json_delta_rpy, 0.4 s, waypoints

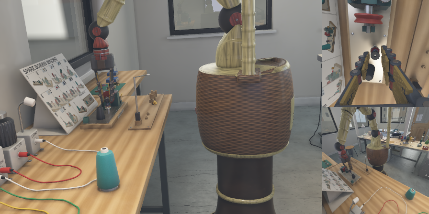R 570 114 96, 0 0 -100, -97 -26 0, 27. Base. Camera -76 1525 471, 27 -92 -28, -96 -26 -7

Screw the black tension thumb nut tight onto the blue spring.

{"arm": {"position": {"x": 0.1, "y": 0.3, "z": -0.7}, "rotation": {"roll": 0.0, "pitch": 0.0, "yaw": 1.6}, "grip": 0.09}, "base": {"forward": 0.2, "left": -0.2, "turn_left": 0.0}}
